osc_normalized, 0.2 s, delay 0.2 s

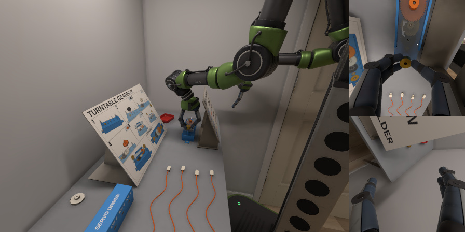R 357 -147 181, 68 19 -71, 68 18 71, 126, tips 0 -75 146, 12 74 147, -12 74 147. L 397 160 82, 0 0 -100, -85 -53 0, 15, tips 0 16 144, 12 -16 146, -12 -17 146. Base. Camera -22 749 443, 61 -69 -39, -75 -66 1

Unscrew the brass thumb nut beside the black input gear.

[0.000, 0.000, 0.000, 0.000, 0.000, 0.000, -1.00, 0.000, 0.000, 0.000, 0.000, 0.000, 0.000, 0.000, 0.000, 0.000, 0.003, -0.002, 0.000, 0.004, 0.003, 0.554, 1.00, 0.000, 0.000, 0.000, 0.000, 0.000, 0.000, 0.000, 0.000, 0.000, 0.000, 0.000, 0.000]
